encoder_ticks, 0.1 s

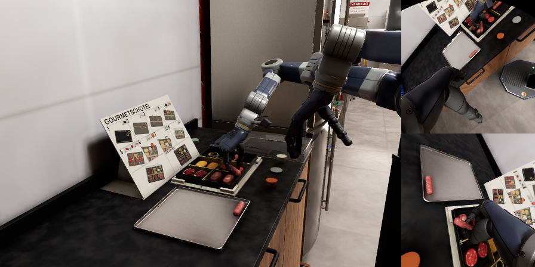R joints 56 84 -108 113 53 -53 51, 450 -163 70, -9 -3 -100, 94 33 -10, 4, tips 15 34 124, 16 61 125, 7 44 64, -10 41 57, -22 41 51. L joints -61 97 58 125 -100 -114 -100, 303 185 272, -30 22 -93, -76 53 37, 96, tips 15 12 123, 21 -106 124, 4 -106 125, -13 -107 122, -28 -104 102. Torso joints 671. Base. Camera 624 888 549, -5 -95 -31, -100 7 -3
2681,3007,820,3328,2649,1441,2629,4,15,34,124,16,61,125,7,44,64,-10,41,57,-22,41,51,1351,3155,2710,3472,914,753,912,96,15,12,123,21,-106,124,4,-106,125,-13,-107,122,-28,-104,102,671,0,0,2048

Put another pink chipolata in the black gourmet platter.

2780,2999,801,3393,2577,1385,2745,0,16,42,122,17,51,122,7,45,63,-10,42,56,-22,41,51,1352,3154,2712,3473,916,755,912,96,15,12,123,21,-106,124,4,-106,125,-13,-107,122,-28,-104,102,672,0,0,2048
